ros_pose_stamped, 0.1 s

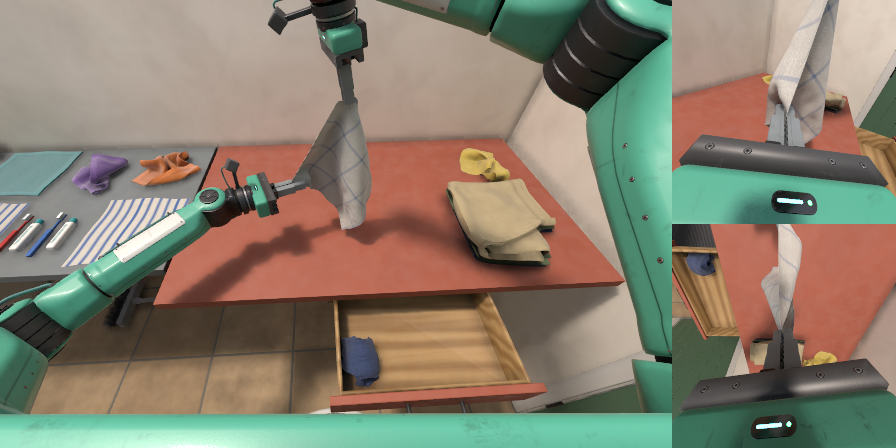R 670 -23 1218, 5 -19 -98, 96 26 0, 2. L 663 92 1002, 41 -91 -1, -91 -41 0, 2. Base. Head 0 48. Camera 135 2 1444, 67 0 -75, 0 -100 0
right_pose: {position: {x: 0.6695, y: -0.0227, z: 1.2181}, orientation: {x: 0.603, y: 0.791, z: -0.061, w: 0.079}}
right_gripper: {position: 0.0022}
left_pose: {position: {x: 0.6632, y: 0.0916, z: 1.0020}, orientation: {x: 0.598, y: -0.384, z: 0.591, w: 0.383}}
left_gripper: {position: 0.0018}
base: {forward: 0.0000, left: 0.0000, turn_left: 0.000}
head: {pan: -0.001, tilt: 0.839}

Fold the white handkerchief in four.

right_pose: {position: {x: 0.6621, y: -0.0343, z: 1.2172}, orientation: {x: 0.611, y: 0.789, z: -0.042, w: 0.051}}
right_gripper: {position: 0.0050}
left_pose: {position: {x: 0.6550, y: 0.1007, z: 1.0132}, orientation: {x: 0.596, y: -0.431, z: 0.548, w: 0.397}}
left_gripper: {position: 0.0000}
base: {forward: 0.0001, left: 0.0000, turn_left: 0.000}
head: {pan: -0.003, tilt: 0.839}
